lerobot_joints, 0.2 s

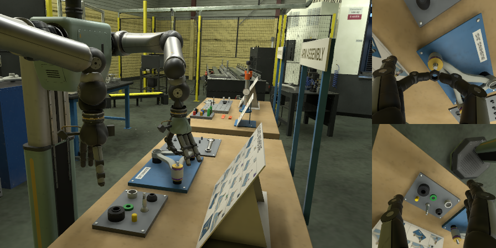R joints 118 74 -133 128 -73 -3 6, 374 -371 149, -1 0 -100, -71 71 1, 126, tips 0 -75 145, 23 74 147, 0 74 147, -23 74 147. L joints 95 -9 -114 69 -69 12 139, 533 -86 123, 0 1 -100, -87 49 1, 15, tips 0 18 129, 23 -81 144, 0 -14 130, -23 -88 140. Torso joints 853. Base. Camera 857 -1073 499, -28 93 -24, 96 29 3
{"right_j1.pos": 118.0, "right_j2.pos": 73.6, "right_j3.pos": -133.3, "right_j4.pos": 127.6, "right_j5.pos": -72.6, "right_j6.pos": -3.5, "right_j7.pos": 5.6, "right_grip.pos": 100, "right_thumb_x.pos": 0.0, "right_thumb_y.pos": -75.3, "right_thumb_z.pos": 145.1, "right_index_x.pos": 23.0, "right_index_y.pos": 73.7, "right_index_z.pos": 146.7, "right_middle_x.pos": 0.0, "right_middle_y.pos": 73.7, "right_middle_z.pos": 146.7, "right_ring_x.pos": -23.0, "right_ring_y.pos": 73.7, "right_ring_z.pos": 146.7, "left_j1.pos": 94.7, "left_j2.pos": -8.6, "left_j3.pos": -113.5, "left_j4.pos": 68.9, "left_j5.pos": -69.5, "left_j6.pos": 12.4, "left_j7.pos": 139.2, "left_grip.pos": 12, "left_thumb_x.pos": 0.0, "left_thumb_y.pos": 18.4, "left_thumb_z.pos": 128.8, "left_index_x.pos": 23.0, "left_index_y.pos": -80.6, "left_index_z.pos": 144.4, "left_middle_x.pos": 0.0, "left_middle_y.pos": -13.8, "left_middle_z.pos": 130.3, "left_ring_x.pos": -23.0, "left_ring_y.pos": -88.4, "left_ring_z.pos": 140.4, "t1.pos": 853.5, "forward.pos": 0.0, "left.pos": 0.0, "turn_left.pos": 0.0}

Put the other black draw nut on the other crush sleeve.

{"right_j1.pos": 118.0, "right_j2.pos": 73.6, "right_j3.pos": -133.3, "right_j4.pos": 127.7, "right_j5.pos": -72.6, "right_j6.pos": -3.5, "right_j7.pos": 5.6, "right_grip.pos": 100, "right_thumb_x.pos": 0.0, "right_thumb_y.pos": -75.3, "right_thumb_z.pos": 145.1, "right_index_x.pos": 23.0, "right_index_y.pos": 73.6, "right_index_z.pos": 146.8, "right_middle_x.pos": 0.0, "right_middle_y.pos": 73.6, "right_middle_z.pos": 146.8, "right_ring_x.pos": -23.0, "right_ring_y.pos": 73.6, "right_ring_z.pos": 146.8, "left_j1.pos": 94.7, "left_j2.pos": -8.3, "left_j3.pos": -113.5, "left_j4.pos": 69.3, "left_j5.pos": -69.5, "left_j6.pos": 12.2, "left_j7.pos": 139.3, "left_grip.pos": 0, "left_thumb_x.pos": 0.0, "left_thumb_y.pos": 14.1, "left_thumb_z.pos": 127.2, "left_index_x.pos": 23.0, "left_index_y.pos": -81.4, "left_index_z.pos": 143.9, "left_middle_x.pos": 0.0, "left_middle_y.pos": -6.2, "left_middle_z.pos": 126.8, "left_ring_x.pos": -23.0, "left_ring_y.pos": -88.0, "left_ring_z.pos": 140.7, "t1.pos": 853.5, "forward.pos": -0.1, "left.pos": 0.2, "turn_left.pos": 0.0}
